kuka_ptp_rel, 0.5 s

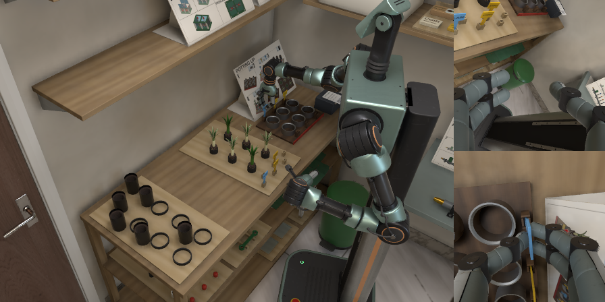R joints 15 41 64 40 -80 8, 472 -565 106, 7 -2 -100, 90 -42 8, 0, tips 0 -7 144, 12 7 146, -12 7 146. L joints -35 6 138 64 -97 55, 207 51 254, -8 -84 -53, -73 -31 60, 44, tips 0 31 145, 12 -30 147, -12 -30 147. Torso joints 849. Base. Camera 198 1221 1409, 19 -72 -67, -97 -26 0

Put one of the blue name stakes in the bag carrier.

R: PTP_REL {A1 0.56, A2 -1.14, A3 -2.31, A4 -0.99, A5 1.58, A6 -1.06}
R: GRIP(0.3)
R: SET_thumb({thumb_x 0.0, thumb_y -7.2, thumb_z 5.9})
R: SET_index({index_x 0.0, index_y 5.4, index_z 3.4})
R: SET_middle({middle_x 0.0, middle_y 5.3, middle_z 2.6})
L: GRIP(44.6)
